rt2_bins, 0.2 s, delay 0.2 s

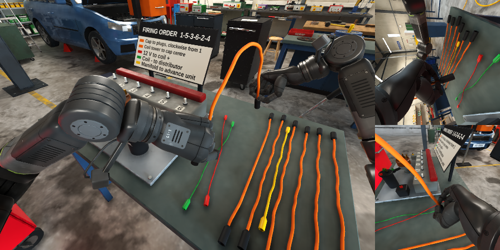R 608 -223 174, -27 50 -83, 88 48 0, 0, tips 18 42 106, 19 59 106, 7 46 62, -10 43 56, -22 42 50. L 417 -37 179, 64 -39 -66, 52 86 0, 0, tips 18 -37 106, 19 -53 108, 7 -45 62, -10 -43 56, -22 -42 51. Base. Head 0 30. Camera 175 -2 443, 76 0 -65, 0 -100 0

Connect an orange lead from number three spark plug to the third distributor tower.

0 118 163 141 142 132 77 255 127 123 134 127 132 132 128 128 128 128 128 128 128 128 128 163 147 138 122 115 131 255 128 128 128 128 128 128 128 128 128 128 128 128 128 128 128 128 128 128 128 128
